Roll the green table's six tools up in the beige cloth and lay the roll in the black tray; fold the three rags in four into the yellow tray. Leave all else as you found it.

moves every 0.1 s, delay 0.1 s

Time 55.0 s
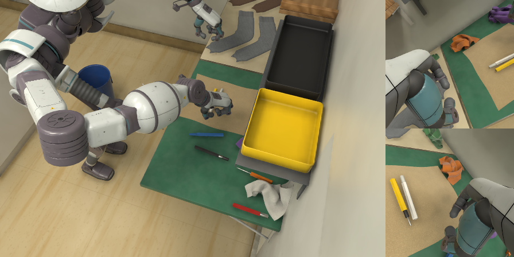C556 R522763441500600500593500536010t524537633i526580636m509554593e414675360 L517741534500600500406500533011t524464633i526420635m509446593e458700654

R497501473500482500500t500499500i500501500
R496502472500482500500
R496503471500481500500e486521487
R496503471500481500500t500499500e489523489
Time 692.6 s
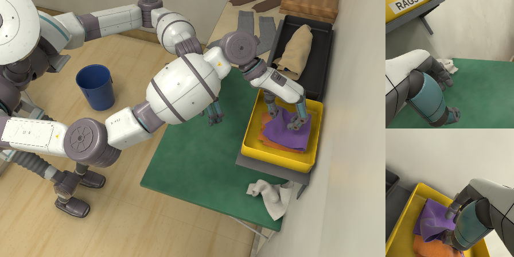C556 R563683382517597480584476451026t521535653i530581655m506581654e434679360 L512746430508596474444525579050t521477653i530407655m506407655e451729567

hold
R499500501
R499500501500500501500
R498500502501500502500
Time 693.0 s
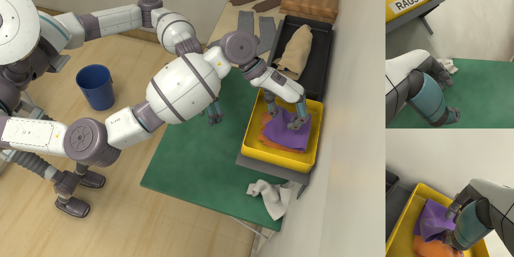C556 R563682382516597480584476451026t521535653i530581655m506581654e434679361 L512746430508596474444525579050t521477653i530407655m506407655e451729567

R497500502502500503500
R496500502503500504500
R495499503503500505500
R495499504503500506500
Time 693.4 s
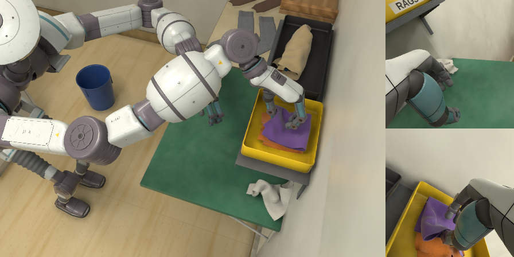C556 R561683383512598484585482450026t521535653i530581655m506581654e434678363 L512746430508596474444525579050t521477653i530407655m506407655e451729567

R495499504503500505500
R495499504502500505500
R496498502502500504500
R496496502502500503500
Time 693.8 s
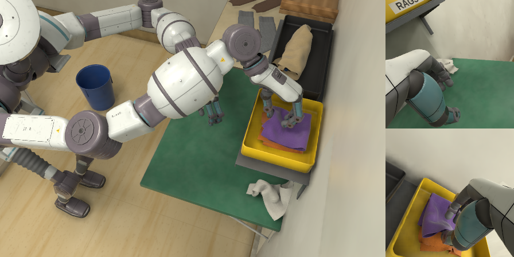C556 R559682384504599487586490450026t521535653i530581655m506581654e435676366 L512746430508596474444525579050t521477653i530407655m506407655e451729567

R496494502501500502500
R496491502501500502500
R496490502501500502500
R496489502
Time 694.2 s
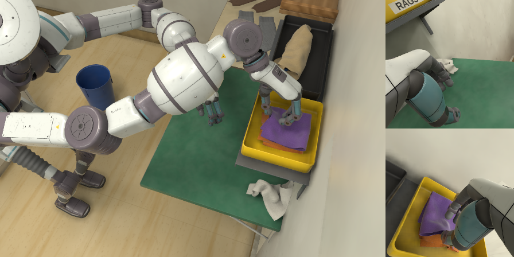C556 R557679385501599489586494450026t521535653i530581655m506581654e434673368 L512746430508596474444525579050t521477653i530407655m506407655e451729567

R494488502
R493487502t500499500
R491485501500499499500
R490484502499499498500i500501500m500501500
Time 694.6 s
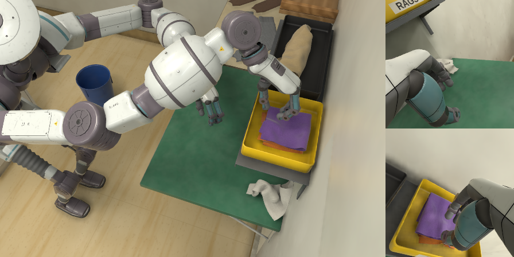C556 R555674386501599489586494450026t521534653i530581655m506581654e434671368 L512746430508596474444525579050t521477653i530407655m506407655e451729567

R489482501499499498500
R489482502499498498500
R489481502499498498500e493490489
R489483502498498498500t500499500i500501500m500501500e494491490
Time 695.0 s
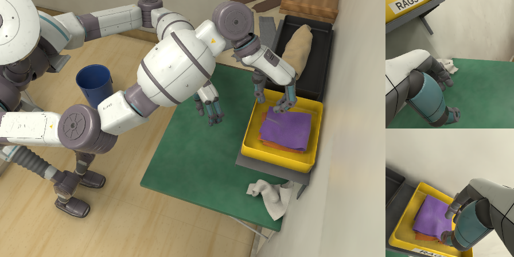C556 R550667387504599488587490452028t521534653i530582655m506582654e431668363 L512746430508596474444526579050t521477653i530407655m506407655e451729567

R490484502499499498500
R492488501499499498500
R495491500
R497494500
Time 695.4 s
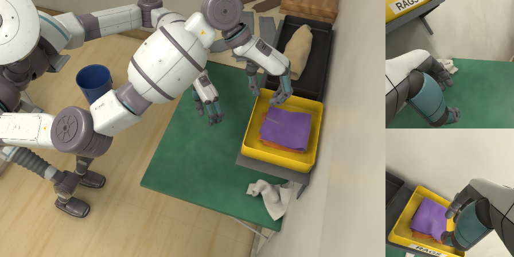C556 R546661387508599486588486454030t521533653i530583655m506583654e430666360 L512746430508596474444526579050t521477653i530407655m506407655e451729567

R498497501500499500500
hold
hold
hold
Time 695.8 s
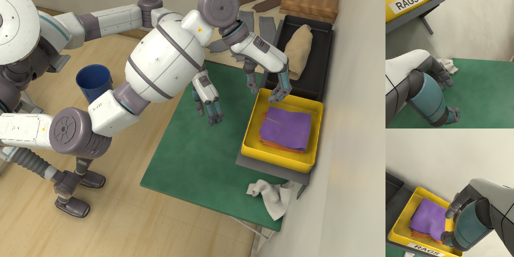C556 R546660388508599486588486454030t521533653i530583655m506583654e430666360 L512746430508596474444525579050t521477653i530407655m506407655e451729567

R498500499501499499500t500498500i500501500m500501500 Lt500501501i500499500m500499500
R494500499503496498500i500502500m500502500 L501500498t500502501i500498500m500498500
R490500497505493496500t500498500i500502500m500502500 L502501496499500499500t500502500
R486500496506491495500m500502500 L502502494499499499500
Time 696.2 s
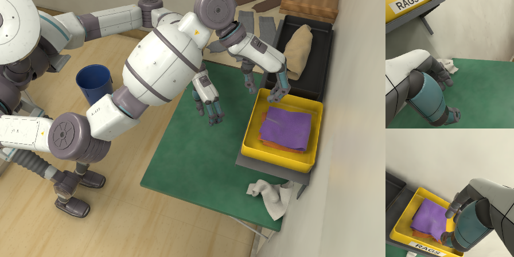C556 R544660388512599490590485459033t521531653i530585655m506585654e428669353 L512746429508596474444526579053t521479654i530405655m506405655e451730567

R484500496508490495500t500498500i500502500m500502500 L503502493499498499500t500501500i500499500m500499500
R483500497509490495500 L503502492499498499500t500501500i500499500m500499500
R482500496509491495500t500497500i500503500m500503500 L504503492499498498500t500502500i500498500m500498500
R481500496508491495500i500502500m500501500e486520467 L505503491499498498500
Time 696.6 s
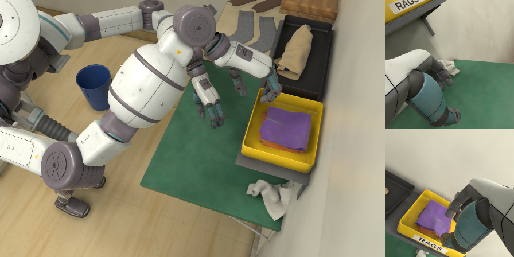C556 R537660387520598503593481469037t521530653i530587655m505587654e424678339 L514747426511596473442528577055t521480653i530404655m506404655e452731565

R479500496509491495500t501497500i500503500m500503500 L505503489499497498500t500502500i500498500m500498500
R477500495510492495500i500501500m500501500 L506503488499497498500
R477501494510492496500t500497500i500502500m500503500 L506504488499497498500t500502500i500498500m500498500
R477501494510492496500 L506504488499497498500i500499500m500499500
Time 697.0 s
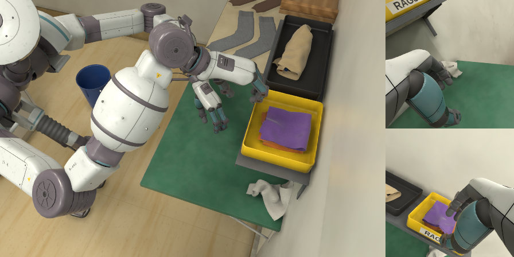C556 R528660386527595517595477478042t522527653i530589655m505589654e418687327 L516748422514595472440531574059t521482653i530402655m506402655e454734561

R478502494511493496500i500502500 L506504488498497498500i500498500m500498500
R479503492511494497500t500499500 L506504488498497498500i500499500m500499500
R480505491511493497500 L506504488499497498500t501502500i500498500m500498500
R480507492512493497500t500499500i500501500m500501500 L506503487499497498500m500499500
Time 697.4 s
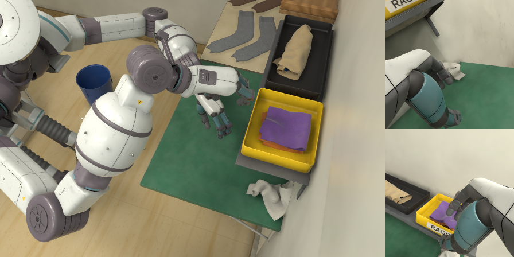C556 R520660384530589534595474484045t521525653i530591655m505591654e412699317 L519750416518594470438534571062t521483653i530401655m506400655e456736556

R480509491512494498500 L506503488500497498500t500502500i500498500m500498500
R480509490512495498500 L506504489500497499500
R480509491512495498500 L506504489500497499500t500501500
R479511490512495499500t500499500e480528483 L506504489499497499500t500501500
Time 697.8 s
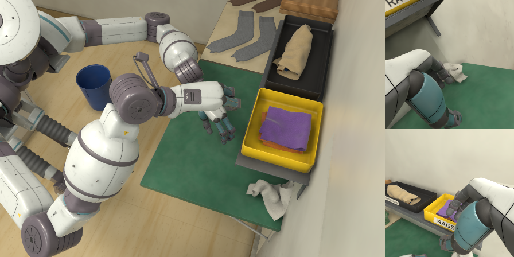C556 R511664381530581550595473487046t521525653i530592655m505592654e405712310 L522751412521593471435535568065t521485653i530399655m506399655e459739551

R479513490511495499500 L506503487499497498500
R478514489511495499500i500501500m500501500 L507503487500496498500e506503487
R479515490511496500500 L507503486500496498500
R480515489511497500500 L508504486500496499500t500501500i500499500
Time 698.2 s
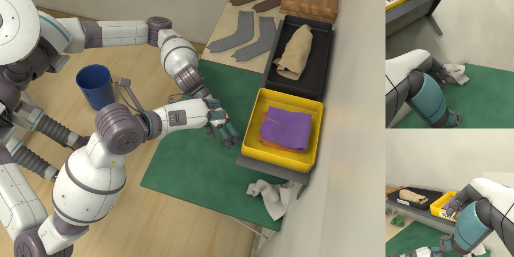C556 R502669377528572564596473488048t521524653i530592655m505592654e396724304 L525752406524593471433537564066t521485653i530399655m506399655e461741546

R482515490512497500500 L508505486500496499500
R482515490512497501500t500499500 L508504485500495498500
R483515491511497501500 L508504485500495498500
R484514491511498501500 L508504485500495498500m500499500
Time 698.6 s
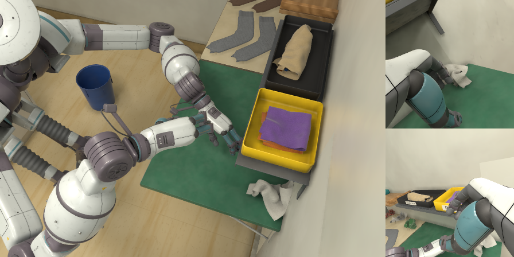C556 R494674374525560576596475487049t521524653i530593655m505593654e388736300 L528754400527592473430538560067t521486653i530398655m506399655e463744538

R484516491511498501500 L509504485499496498500
R485517491510497501500 L508504484499496498500
R484519490509497502500 L509505485500495498500
R484521490509498503500 L508504485500495499500i500499500
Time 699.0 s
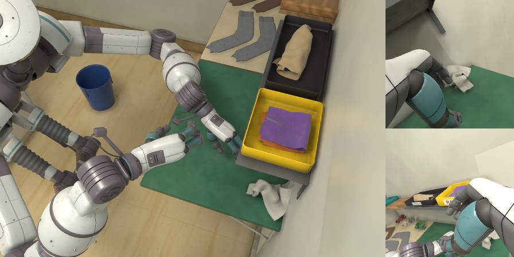C556 R487681370522549584597479487049t521523653i530593655m505593654e378747299 L532756394531591474427541555067t521486653i530398655m506398655e465747530

R484523490509499504500 L507504486500496499500
R484524490509499504500 L507503487500496498500e504501484
R485523490509499504500 L507503487500496498500
R486522491508500504500 L507503488500496499500t500501500m500499500
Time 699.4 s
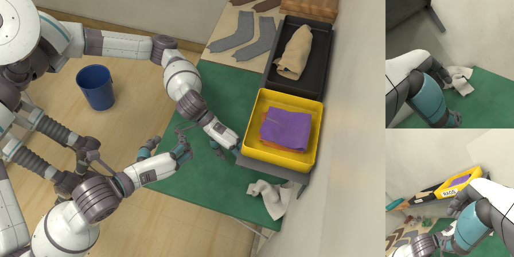C556 R481690366519538590598485486049t521523653i530593655m505593654e367757298 L535757388534591476424542550068t521486653i530398655m506398655e466748523

R488521491508500504500 L506504488500497499500
R489520493509500504500 L506503490500497499500
R490519494509500504500 L506503491500497499500
R490518493509500504500e477515501 L505502492500497499500
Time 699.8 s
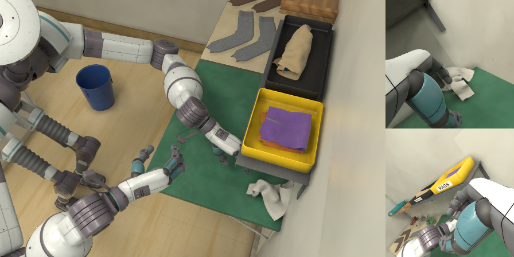C556 R476698363518528594598493484049t521523653i530593655m505593654e358765298 L538759384536590478423543547069t521487653i530398655m506397655e467749517

R491517493508500503500 L504502493500498499500
R491515494507499503500 L503501494500498499500
R494511497505499503500 L502501496
R496507498504500502500 L501501498
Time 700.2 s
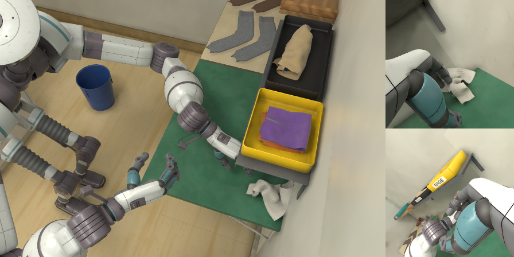C556 R472703361516519597599499484049t521523653i530593655m505593654e350770299 L539759381538590479422543545069t521487653i530398655m506397655e467750513

R498504499
hold
hold
hold
L502500499
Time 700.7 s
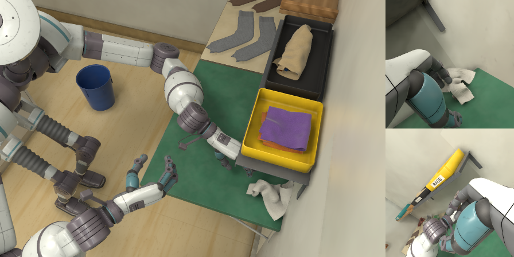C556 R472704361517517597599500483049t521523653i530593655m505593654e349771300 L539759381538590479422543545069t521487653i530398655m506397655e467750513

L504500498
L507500496
L510501494
L512501492
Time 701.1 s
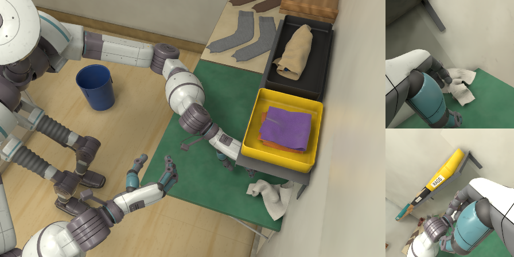C556 R472704361517517597599500483049t521523653i530593655m505593654e349771300 L542759380538590479422543545069t521487653i530398655m506397655e468749511

L514501492
L515500491e503495489
L516500491e503494488
L515500491e503494488
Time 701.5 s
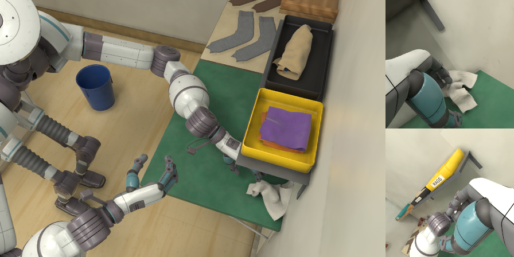C556 R472704361517517597599500483049t521523653i530593655m505593654e349771300 L548760376538590479422543545069t521487653i530398655m506397655e469748506

L515502492
L513502492
L512502493
L510502494
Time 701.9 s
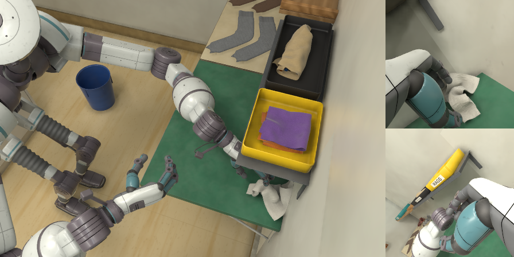C556 R472704361517517597599500483049t521523653i530593655m505593654e349771300 L554761373537590479422543545069t521487653i530398655m506397655e470746501

L509503495
L508505495
L508507495
L507507495
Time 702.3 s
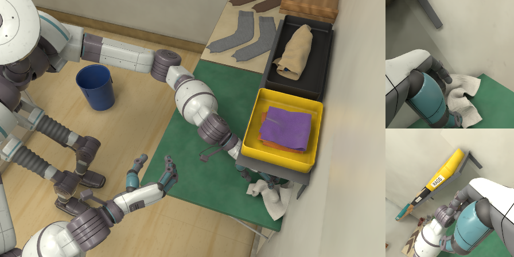C556 R472704361517517597599500483049t521523653i530593655m505593654e349771300 L557763371538590479422543545069t521487653i530398655m506397655e470747498

L506507496
L505506497
L504505498t500498500i500502500m500502500
L503503499t500495500i500505500m500505500
